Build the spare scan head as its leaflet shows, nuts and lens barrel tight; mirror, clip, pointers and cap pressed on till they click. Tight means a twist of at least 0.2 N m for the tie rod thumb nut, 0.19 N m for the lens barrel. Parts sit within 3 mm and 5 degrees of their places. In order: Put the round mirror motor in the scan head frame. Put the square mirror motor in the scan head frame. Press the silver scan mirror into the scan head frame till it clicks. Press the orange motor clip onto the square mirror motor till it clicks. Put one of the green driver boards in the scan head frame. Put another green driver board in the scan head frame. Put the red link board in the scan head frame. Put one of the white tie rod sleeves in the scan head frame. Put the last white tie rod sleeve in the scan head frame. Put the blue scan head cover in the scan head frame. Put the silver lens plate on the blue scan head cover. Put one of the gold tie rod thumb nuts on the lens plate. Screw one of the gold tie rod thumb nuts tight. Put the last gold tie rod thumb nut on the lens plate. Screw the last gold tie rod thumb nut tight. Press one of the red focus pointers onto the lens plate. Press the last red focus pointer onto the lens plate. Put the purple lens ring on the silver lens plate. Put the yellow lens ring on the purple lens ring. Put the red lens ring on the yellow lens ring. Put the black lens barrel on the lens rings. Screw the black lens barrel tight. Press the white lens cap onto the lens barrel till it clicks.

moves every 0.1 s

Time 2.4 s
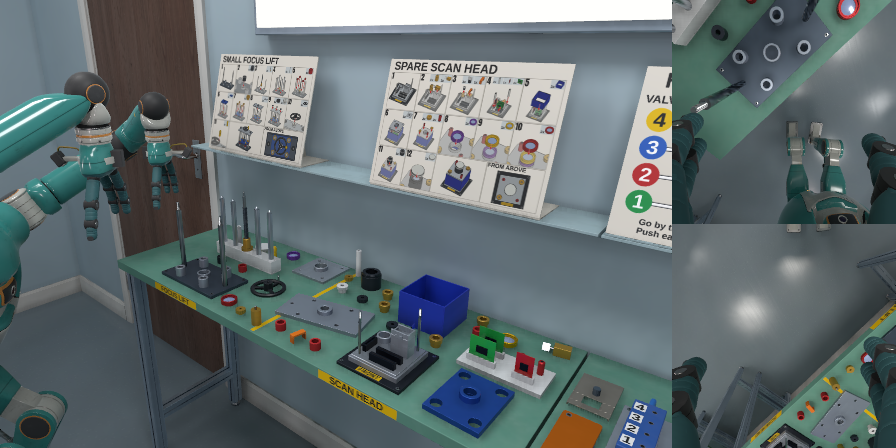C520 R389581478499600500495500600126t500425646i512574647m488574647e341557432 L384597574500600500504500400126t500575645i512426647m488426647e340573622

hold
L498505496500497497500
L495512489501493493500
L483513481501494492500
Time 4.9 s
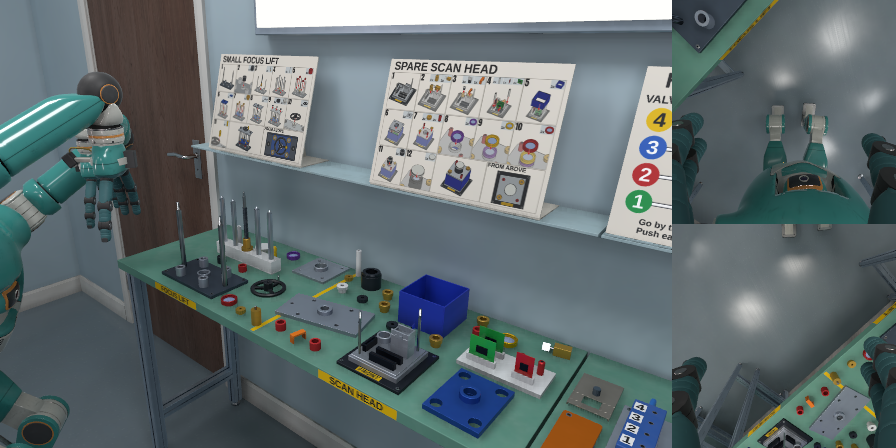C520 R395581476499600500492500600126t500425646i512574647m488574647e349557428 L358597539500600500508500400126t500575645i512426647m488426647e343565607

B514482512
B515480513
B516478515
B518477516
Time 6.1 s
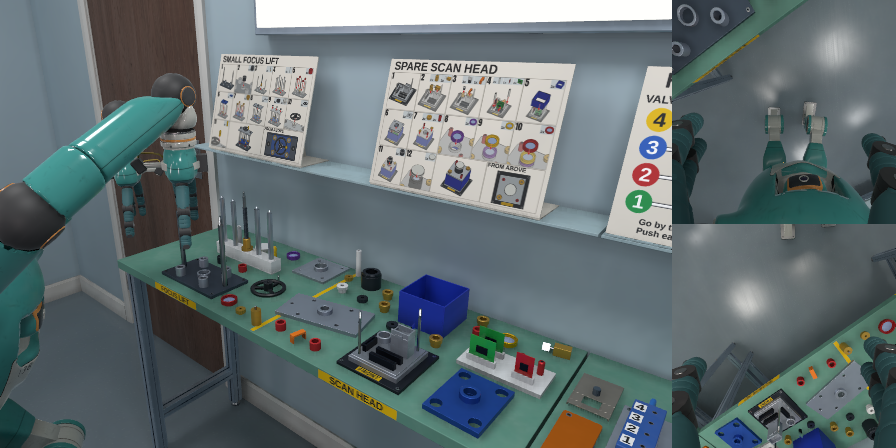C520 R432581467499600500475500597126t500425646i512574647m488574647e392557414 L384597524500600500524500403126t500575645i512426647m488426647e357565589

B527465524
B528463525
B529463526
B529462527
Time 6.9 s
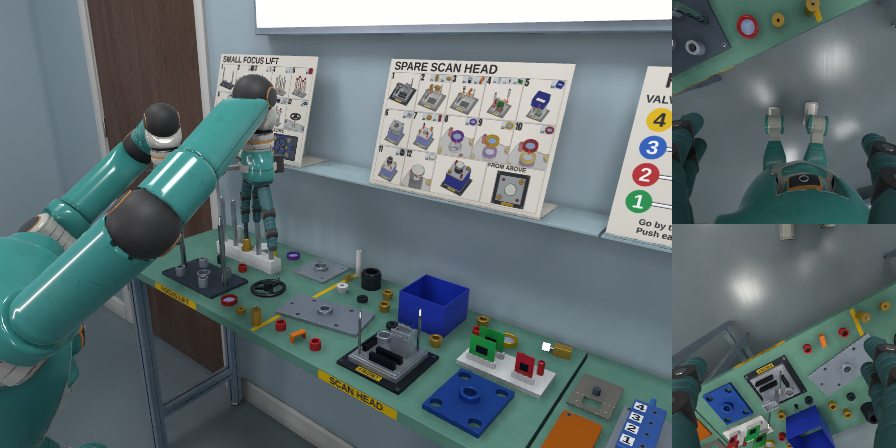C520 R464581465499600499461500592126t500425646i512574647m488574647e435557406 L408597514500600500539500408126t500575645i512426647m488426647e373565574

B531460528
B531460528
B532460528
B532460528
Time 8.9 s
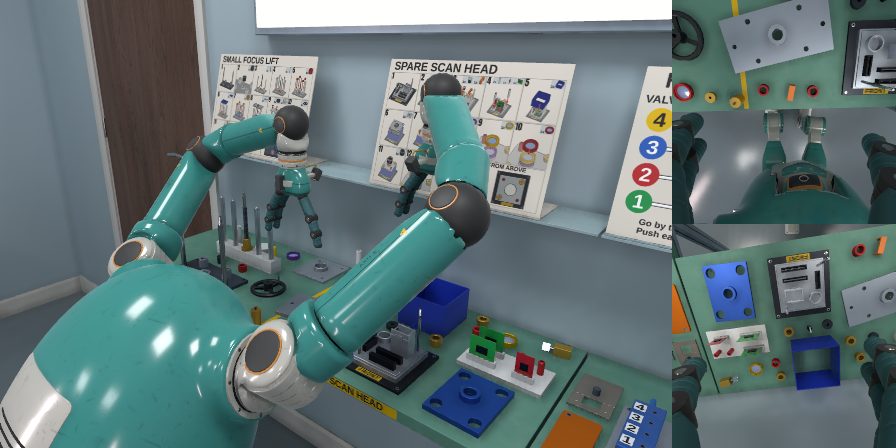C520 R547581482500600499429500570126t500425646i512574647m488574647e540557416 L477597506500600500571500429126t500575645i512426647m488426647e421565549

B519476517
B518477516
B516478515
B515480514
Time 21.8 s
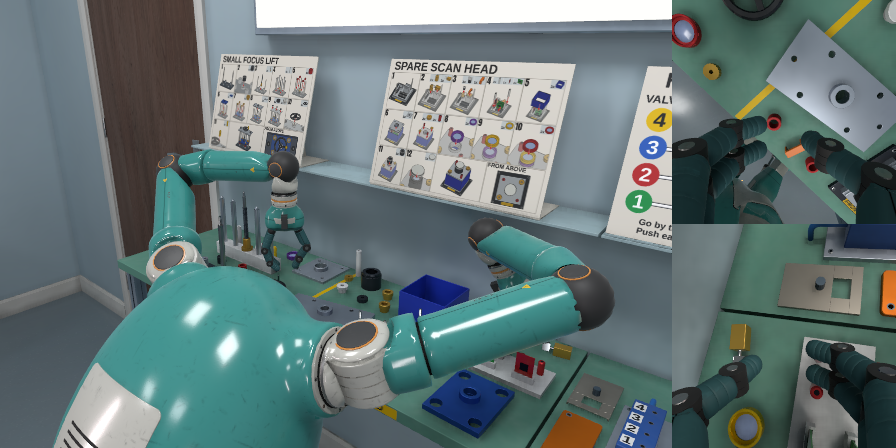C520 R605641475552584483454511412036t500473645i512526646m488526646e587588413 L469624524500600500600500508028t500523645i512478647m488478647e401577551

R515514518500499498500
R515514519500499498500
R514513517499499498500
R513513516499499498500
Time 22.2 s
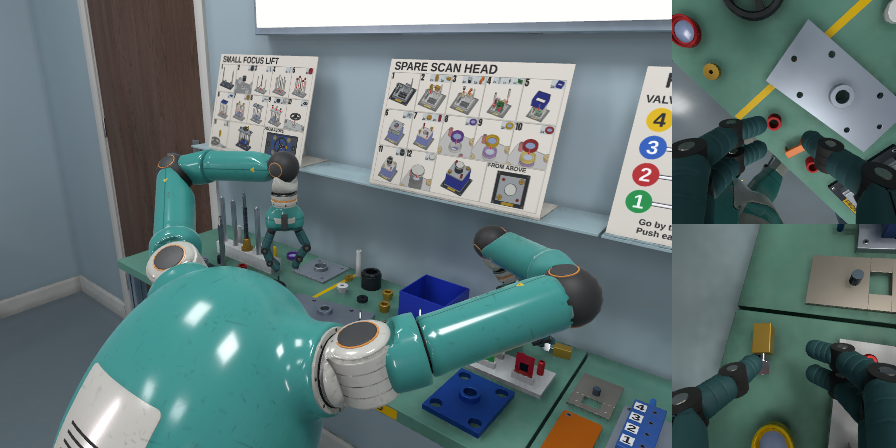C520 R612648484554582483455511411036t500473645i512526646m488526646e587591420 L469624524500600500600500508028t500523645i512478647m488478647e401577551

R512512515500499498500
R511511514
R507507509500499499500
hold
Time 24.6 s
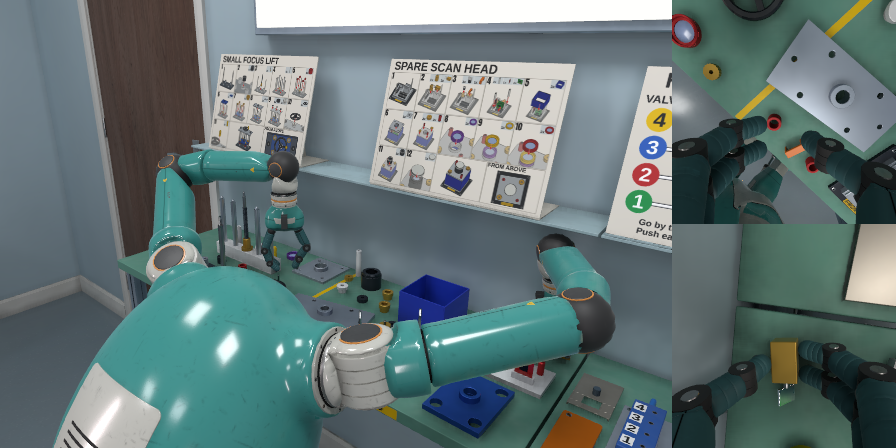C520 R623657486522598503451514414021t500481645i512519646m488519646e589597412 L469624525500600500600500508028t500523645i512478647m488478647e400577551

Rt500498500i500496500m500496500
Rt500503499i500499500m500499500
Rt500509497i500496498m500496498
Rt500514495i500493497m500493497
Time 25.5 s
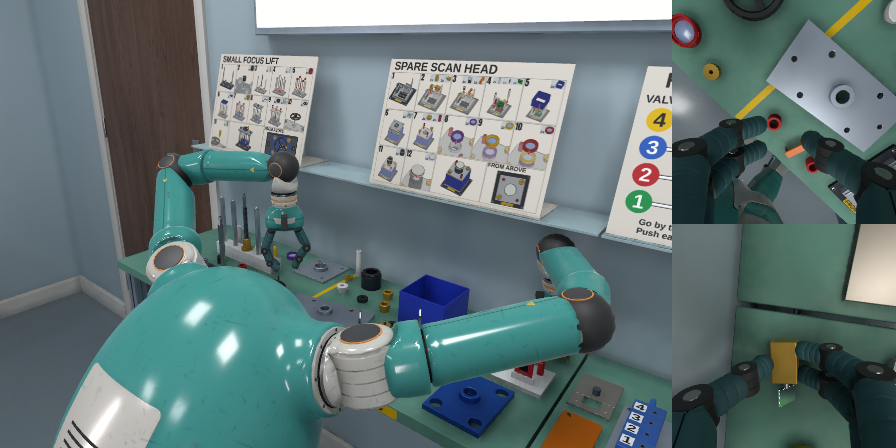C520 R623657486522598503451514414017t500483645i512517646m488517646e589597412 L469624525500600500600500508028t500523645i512478647m488478647e400577551

R494496499500501496500
R487493498500502492500
R476492495500503487500e498488490
R468491489500503485500e498489487
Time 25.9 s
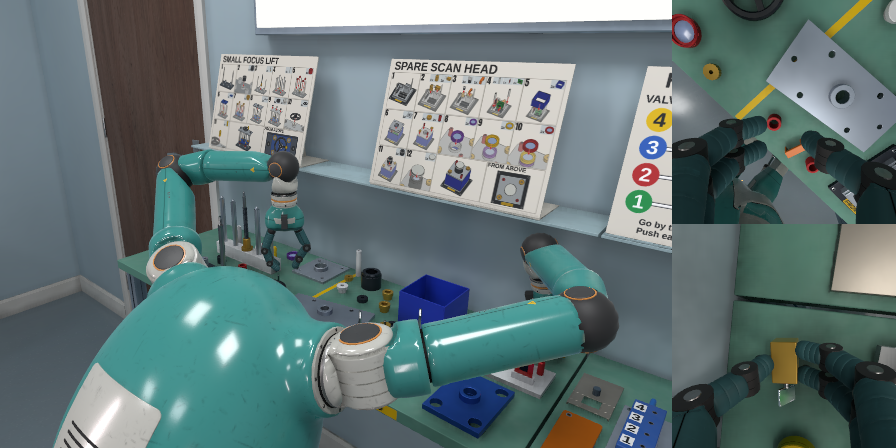C520 R619655485530595502451517415017t500483645i512517646m488517646e589594410 L469624525500600500600500508028t500523645i512478647m488478647e400577551

R473479478502499493500e497488472
R481467467502495503500
R474463469502494507500
R461468479502495507500
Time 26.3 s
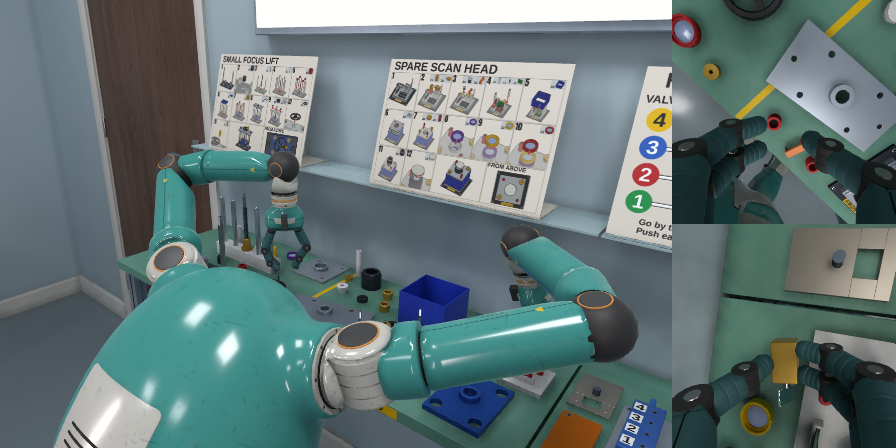C520 R606643474535593507456523413017t500483645i512517646m488517646e587590395 L469624524500600500600500508028t500523645i512478647m488478647e400577551

R450475491
R445480498501500503500
R443482501
R442482502500501501500
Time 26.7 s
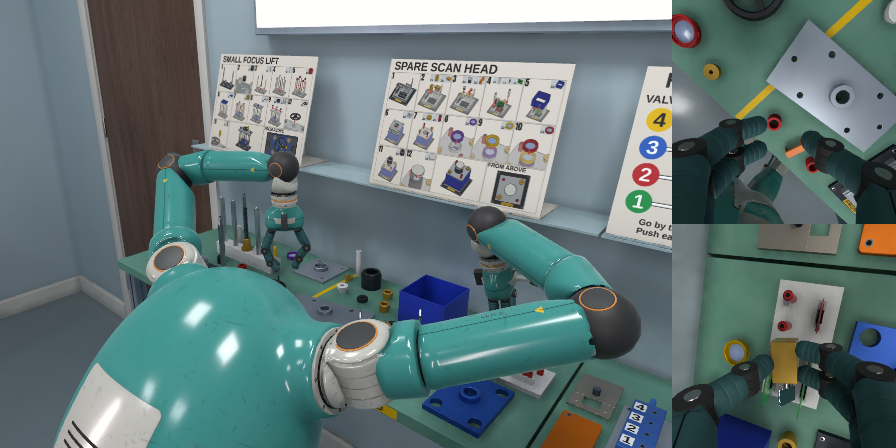C520 R587635471532594509456523413017t500483645i512517646m488517646e586586395 L469624525500600500600500508028t500523645i512478647m488478647e401577551

R442482502500501501500e497483524
R442482501500501502500e495480526
R442483501501501502500e493481530
R441484502501501502500e490479535
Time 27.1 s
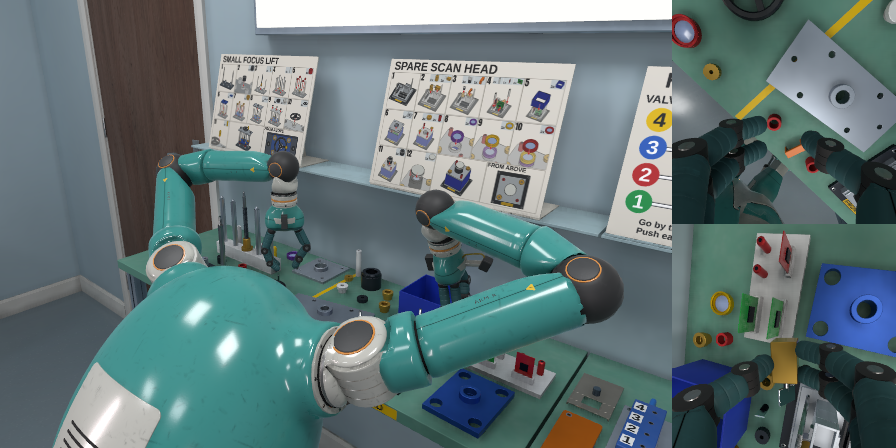C520 R559626472532594510455524414017t500483645i512517646m488517646e584579406 L469624525500600500600500508028t500523645i512478647m488478647e401577551

R442489505499503503500e486477541
R446495509499506504500
R460508514498510505500
R475519517497513506500
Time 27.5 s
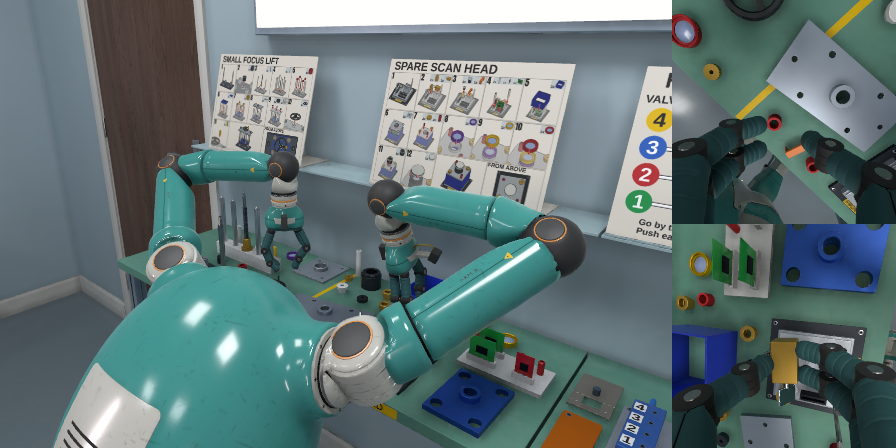C520 R538625476529595506446522419017t500483645i512517646m488517646e578571423 L469624525500600500600500508028t500523645i512478647m488478647e401577551

R487525513497510505500
R494523507
R498513502500501501500
R499504501
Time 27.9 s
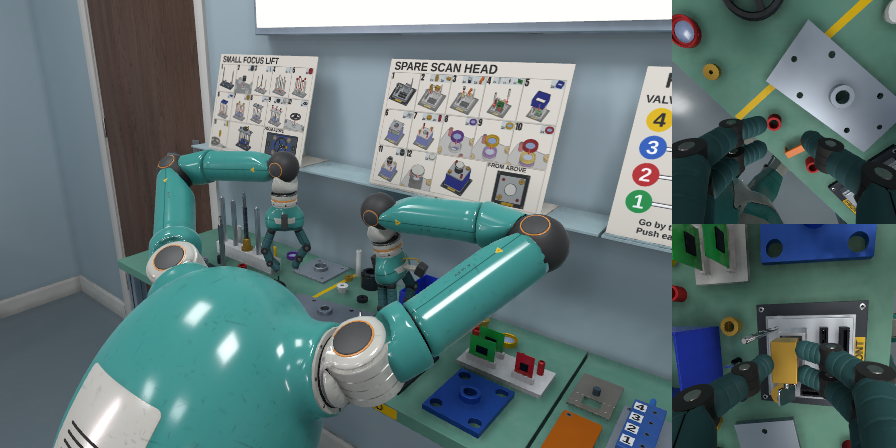C520 R534634479525597501438517424017t500483645i512517646m488517646e577574431 L469624525500600500600500508028t500523645i512478647m488478647e401577551

hold
R500500500
hold
R500502499
R500504499
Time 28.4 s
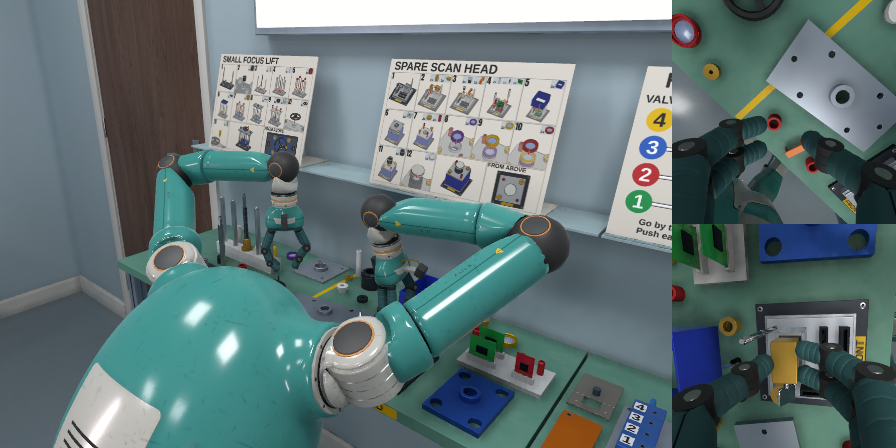C520 R534634479525597501438517424017t500483645i512517646m488517646e577574431 L469624525500600500600500508028t500523645i512478647m488478647e400577551

R500505499501500501500
R500505499
R500505499
R500505500
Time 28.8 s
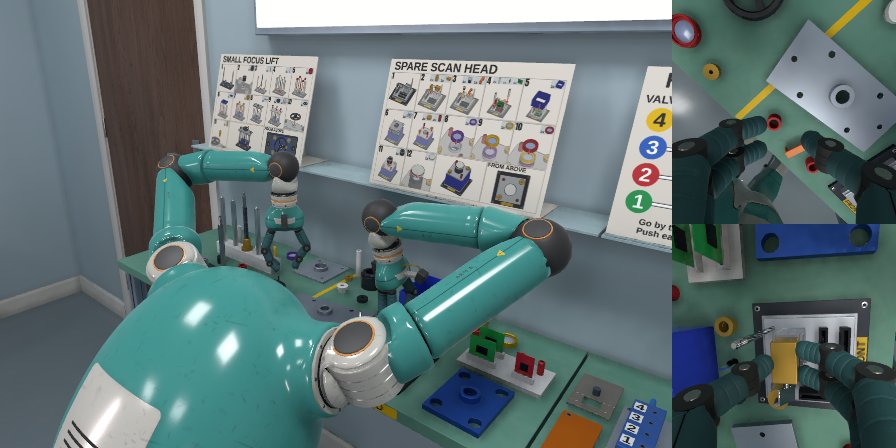C520 R534637479524597502438517424017t500483645i512517646m488517646e578576431 L469624525500600500600500508028t500523645i512478647m488478647e400577551

R500505500
R500506500
R500506500
R500499500
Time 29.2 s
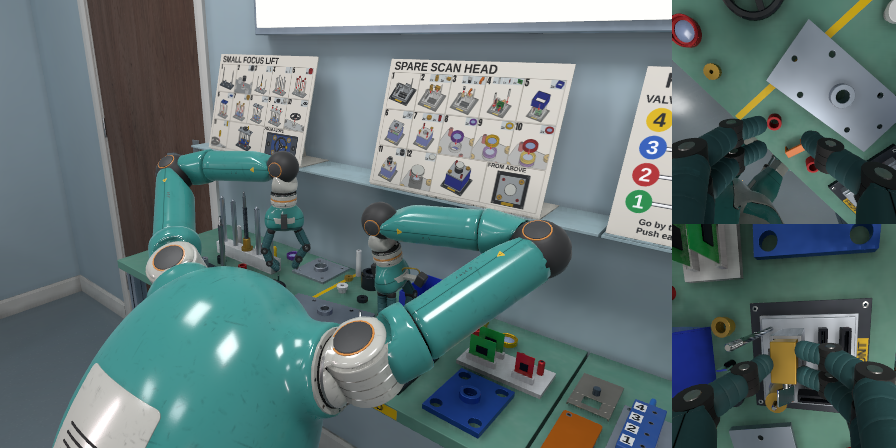C520 R534638478524597502438517424017t500482645i512517646m488516645e578576431 L469624524500600500600500508028t500523645i512478647m488478647e400577551

Rm500493499
hold
Rt500512495i500491497m500491497
Rt500505498i500495499m500494498
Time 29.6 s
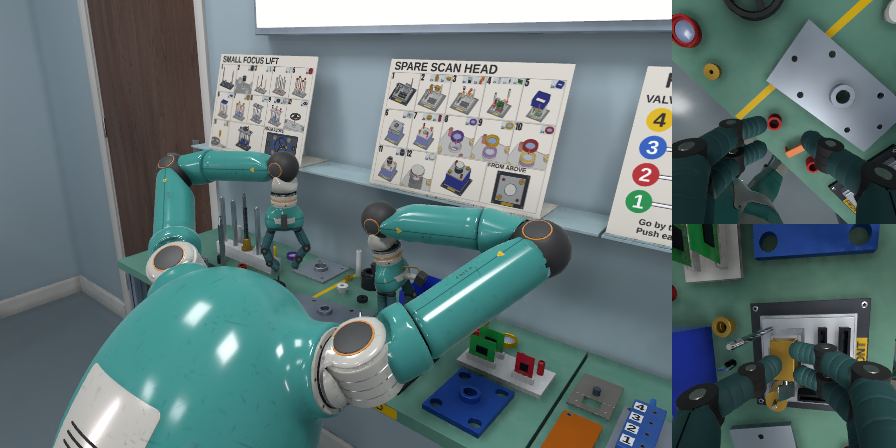C520 R534637478524597502438517424005t500491642i512512644m488515645e578576431 L469624524500600500600500508028t500523645i512478647m488478647e400577551

Rt500501500i500500501m500497499
R501500501
R501495501
R500491501t500499501i500499500m500496499
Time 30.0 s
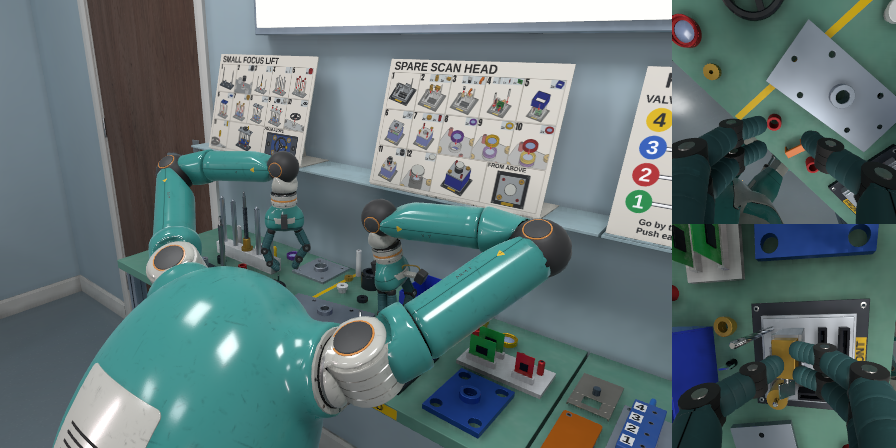C520 R534637478524597502438517424005t500491642i512512645m488514645e578576431 L469624525500600500600500508028t500523645i512478647m488478647e400577551

Rt500499501i500499500m500497500
Rt500500501m500498500
R500500500t500502500i500498500m500498500
Rt500500502i500498501m500498501
Rt500501502
Rt500501502i500498501m500498501
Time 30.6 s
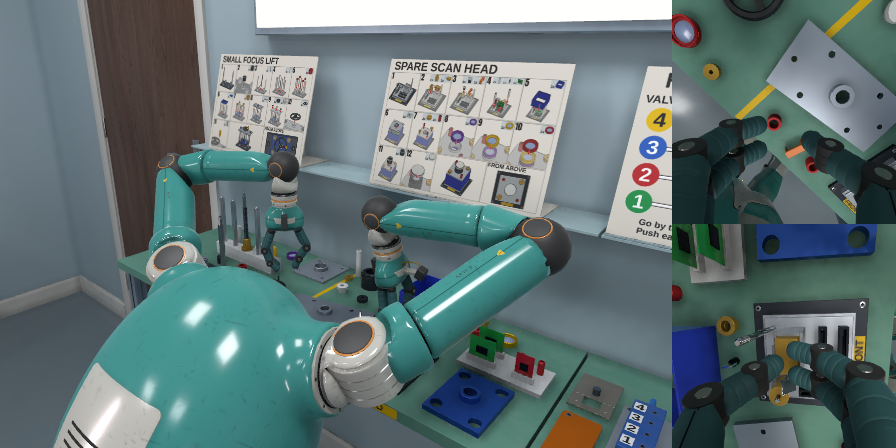C520 R534635479524597502438517424002t500491645i512510646m488510646e578575431 L469624525500600500600500508028t500523645i512478647m488478647e400577551

Rt500503501i500496501m500497501
R497493497500497501500t500503500m500496500 L508502498500502500500
R494481492500493503500i500495500m500496500 L521506495500505500500
R504477481501493505500t500504499i500497499m500497499 L537511491500508500500
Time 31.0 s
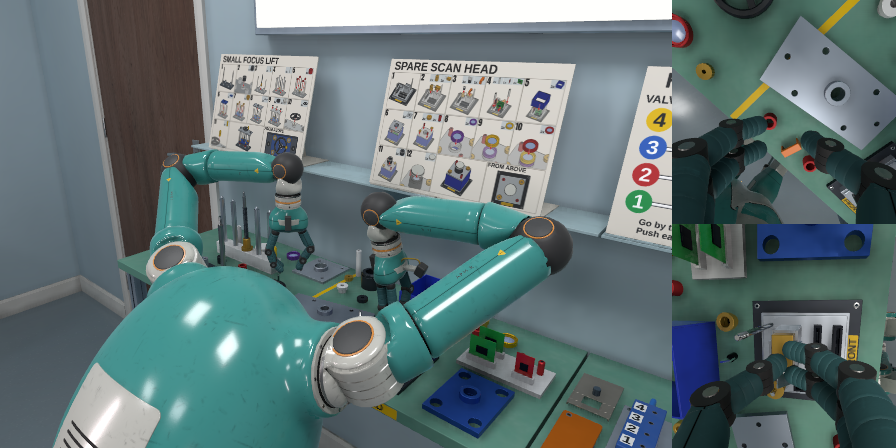C520 R532631477522597503441516421000t500494645i512506647m488507646e578574429 L473625524500600500600500504028t500523645i512478647m488478647e405576552

R523481469500496507500t500509496i500494497m500495498 L549514488500511500500
R539489462499500508500t500513494i500491496m500491496 L556516486500513500500e560497501
R546496460499503507500t500509496i500493497m500494497 L558517486500514500500
R548499461499505506500t500501500i500499500m500499500 L558517486501514499500
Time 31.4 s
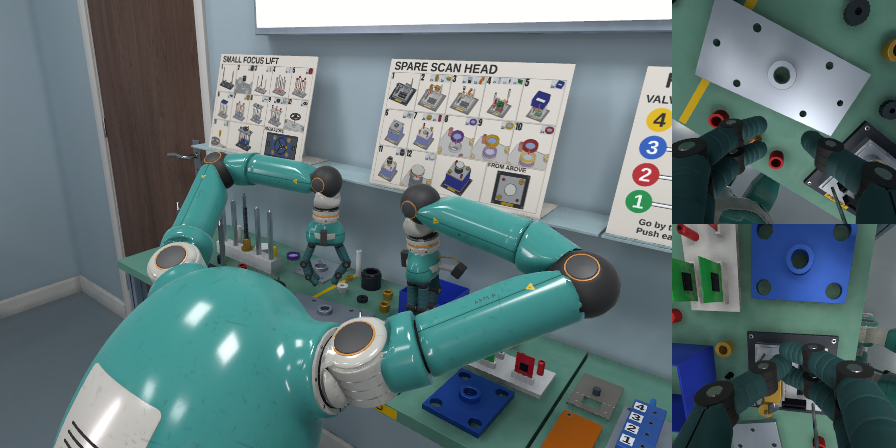C520 R546626462512599504441510420000t500498644i512504646m488505646e584580402 L496632518499600500599501486028t500523645i512478647m488478647e430576552

R549499461499505506500 L559517486500514499500
R548500460499504506500 L559517486500514499500e557509485
R545499460498504505500t500501499 L559517486500515499500e555511481
R534499462498502504500 L558516487501514499500e552513478
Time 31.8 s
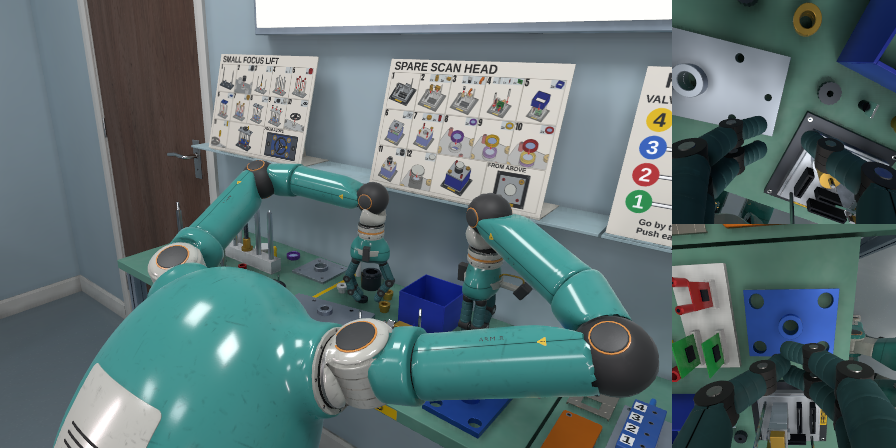C520 R563626447503600503436504424000t500497645i512505647m488506646e580588374 L518638512499600500595501468028t500523645i512478647m488478647e456580546

R521498466498500502500t500501499 L557516487501513499500e548514475
R510498476498500501500i500498499 L550514489500512499500e542513474
R503499490t500502499 L540511491500510499500
L525507495500506498500
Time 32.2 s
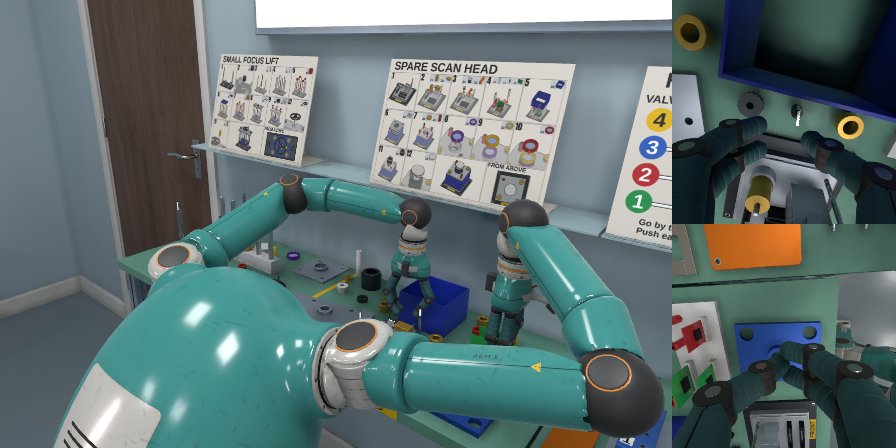C520 R571625435499600500435500424000t500496645i512505646m488505646e575591364 L542645506499600500586501449028t500523645i512478647m488478647e474586535

R499500501i500498499 L511503498
hold
hold
hold
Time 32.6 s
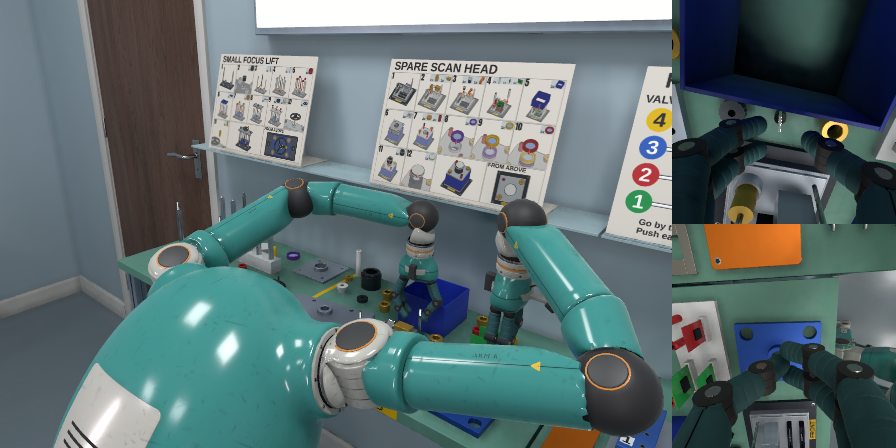C520 R571625435500600500435500424000t500496645i512505646m488505646e575591364 L545646505500600500585500447028t500523645i512478647m488478647e476587533

hold
hold
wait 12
L500510501500501501500
L499520501500502501500
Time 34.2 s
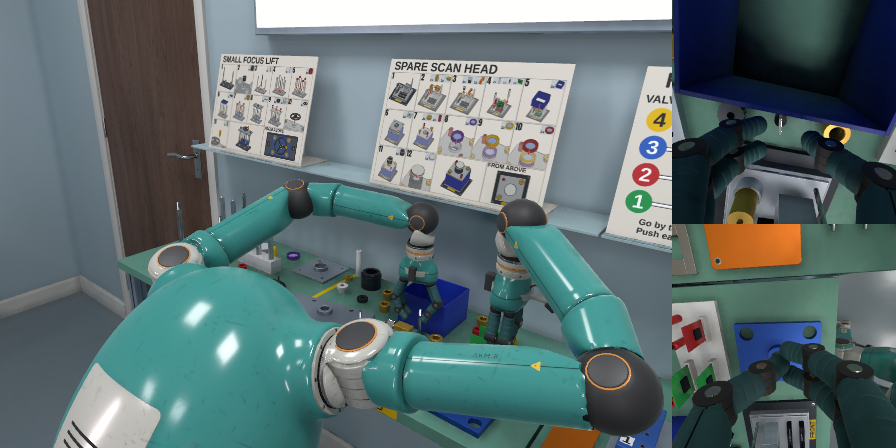C520 R571625435500600500435500424000t500496645i512505646m488505646e575591364 L545649506500600500585500447028t500523645i512478647m488478647e476587534

L499523500
L499520500500501500500
L500516500
L500512500501501500500
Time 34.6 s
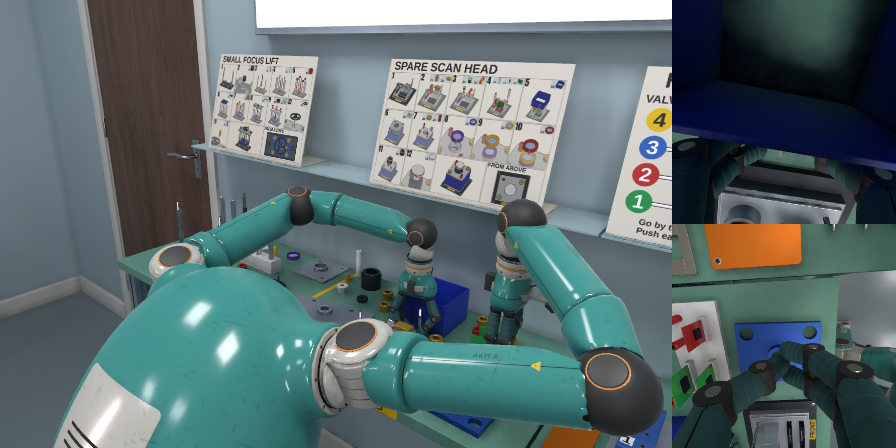C520 R571625435500600500435500424000t500496645i512505646m488505646e575591364 L545657506500600500584500445028t500523645i512478647m488478647e477592535

L500506500
L500502500
hold
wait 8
L500489500499500500500
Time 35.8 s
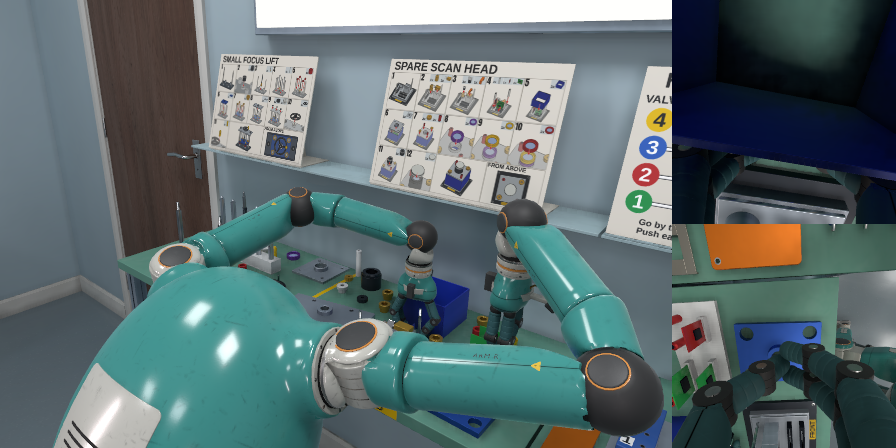C520 R571625435500600500435500424000t500496645i512505646m488505646e575591364 L545658506500600501584501445028t500523645i512478647m488478647e477593535

L500477499499499500500
L501472499499498499500
L501475499500498499500
L500484500
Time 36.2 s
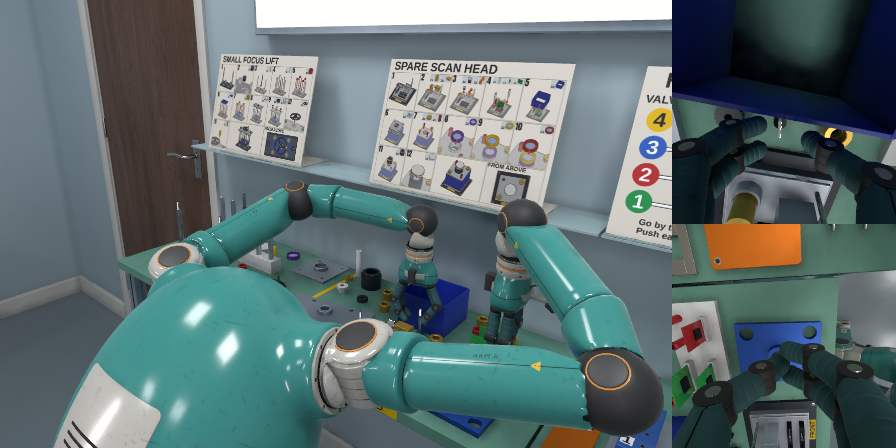C520 R571625435500600500435500424000t500496645i512505646m488505646e575591364 L545648505501600500585499447028t500523645i512478647m488478647e476588534

hold
L500500500
hold
hold
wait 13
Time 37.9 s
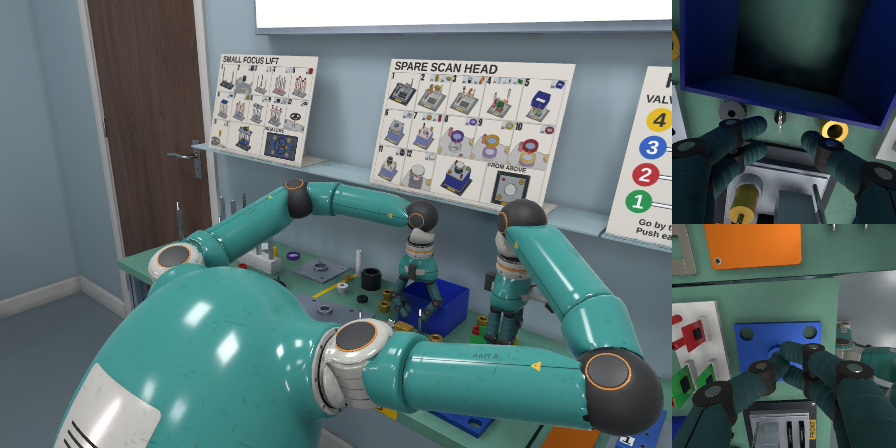C520 R571625435500600500435500424000t500496645i512505646m488505646e575591364 L545646505501600500585499447028t500523645i512478647m488478647e476587534

L500510500
L500520500
L500524500500501501500
L500520500
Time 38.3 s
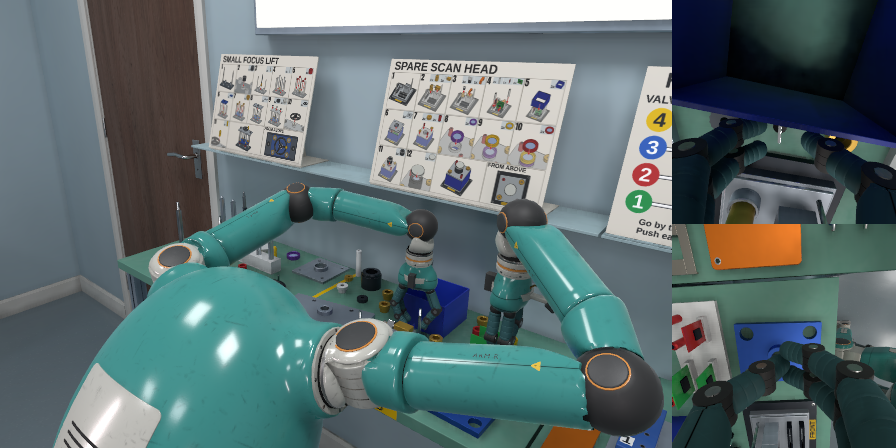C520 R571625435500600500435500424000t500496645i512505646m488505646e575591364 L545653505500600500585500447028t500523645i512478647m488478647e477591534

L500516500
L499512500
L499507500
L500502500
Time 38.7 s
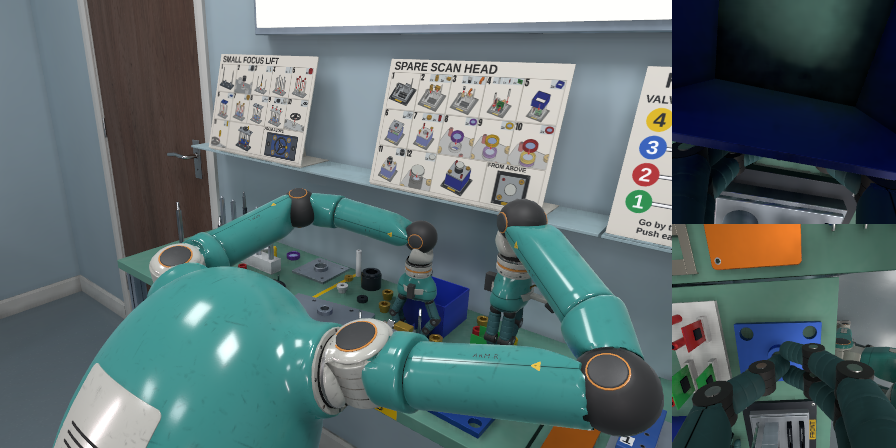C520 R571625435500600500435500424000t500496645i512505646m488505646e575591364 L545658505500600500584500446028t500523645i512478647m488478647e477593535

hold
hold
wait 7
L500493500
L500485500
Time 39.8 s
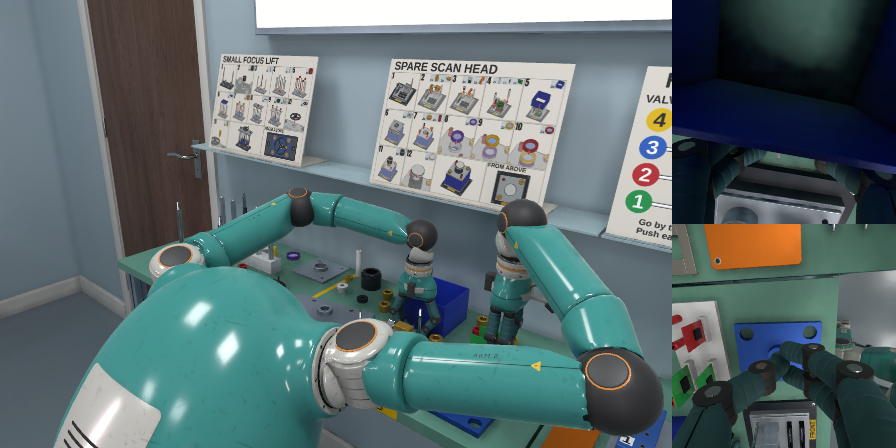C520 R571625435500600500435500424000t500496645i512505646m488505646e575591364 L545656505500600500584500446028t500523645i512478647m488478647e477593535

L500480500
L500481500
L501481500
L501483500500500499500e498490498
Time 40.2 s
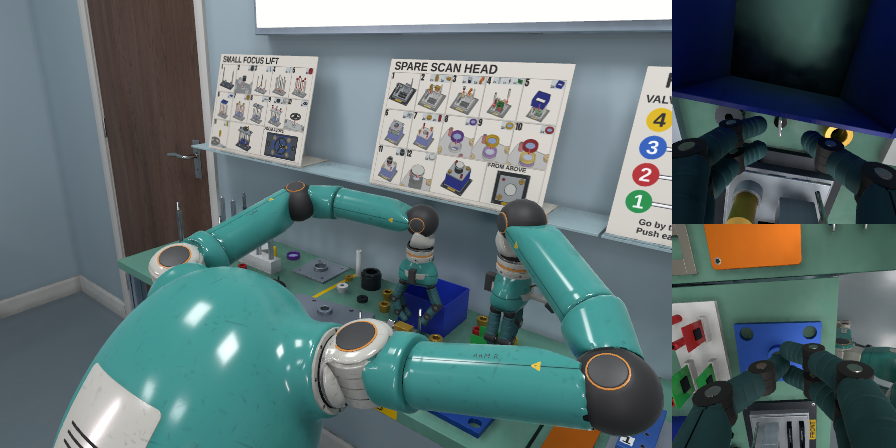C520 R571625435500600500435500424000t500496645i512505646m488505646e575591364 L545648505500600500584500446028t500523645i512478647m488478647e477589534

L500489500e498492499
Le500496499
hold
hold
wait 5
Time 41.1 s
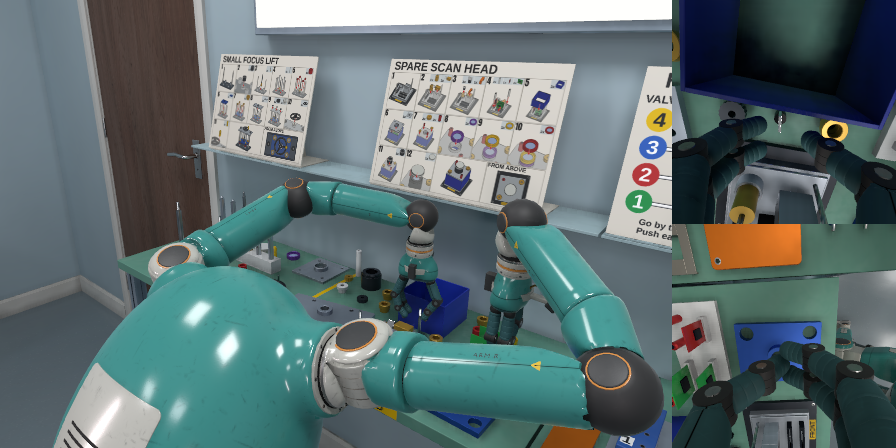C520 R571625435500600500435500424000t500496645i512505646m488505646e575590364 L545646505501600500584499446028t500523645i512478647m488478647e476587534

hold
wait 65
L500510500
L500521500499500501500
L499524500
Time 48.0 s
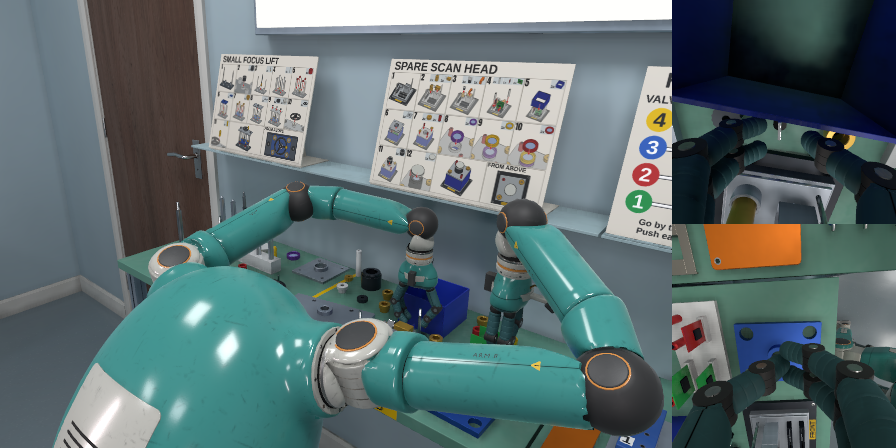C520 R571625435500600500435500424000t500496645i512505646m488505646e575590364 L545650505500600499584499446028t500523645i512478647m488478647e476589534

L500520500
L500516500501501500500
L499512500
L499506500
